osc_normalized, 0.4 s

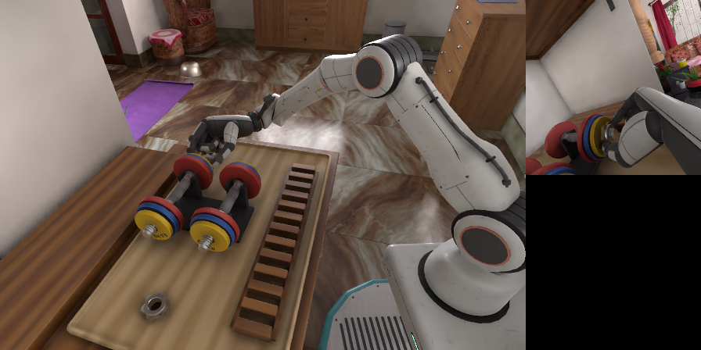R 648 -341 86, 40 83 -39, 91 -34 23, 19, tips 20 37 176, 22 95 177, 9 62 91, -14 58 81, -31 59 74. Base. Camera 463 332 596, 2 -76 -65, -100 1 -4

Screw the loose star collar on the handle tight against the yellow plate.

[-0.005, -0.003, 0.004, 0.000, 0.000, 0.000, 0.71, -0.043, -0.217, 0.065, -0.026, 0.185, 0.060, 0.000, 0.009, -0.010, 0.001, 0.007, -0.005, -0.008, 0.002, 0.000, 0.000, 0.000, 0.000]
